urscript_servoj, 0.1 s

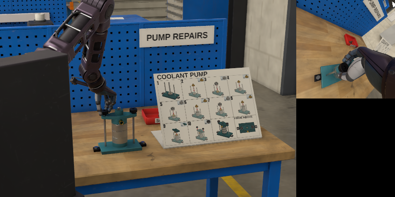R joints -5 131 -57 122 39 -33 139, 250 -548 158, 0 0 -100, 27 -96 0, 32, tips 12 17 104, 20 62 105, 5 61 105, -8 33 53, -18 33 47. Torso joints 677. Base. Camera -1015 493 712, 67 -68 -30, -71 -70 0
servoj([-0.0852, 2.2871, -0.9873, 2.1225, 0.6791, -0.5831, 2.4254])
rq_move(153)
set_thumb([0.012, 0.017, 0.104])
set_index([0.020, 0.062, 0.105])
set_middle([0.005, 0.061, 0.105])
set_ring([-0.008, 0.033, 0.053])
set_little([-0.018, 0.033, 0.047])
set_torso([0.677])
set_base([0.000, 0.000, 0.0000])

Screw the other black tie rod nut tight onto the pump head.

servoj([0.1836, 2.2461, -1.2234, 2.0655, 0.2338, -0.2993, 2.2332])
rq_move(162)
set_thumb([0.012, 0.019, 0.104])
set_index([0.020, 0.059, 0.105])
set_middle([0.006, 0.059, 0.105])
set_ring([-0.008, 0.033, 0.055])
set_little([-0.018, 0.033, 0.050])
set_base([0.000, 0.000, -0.0001])
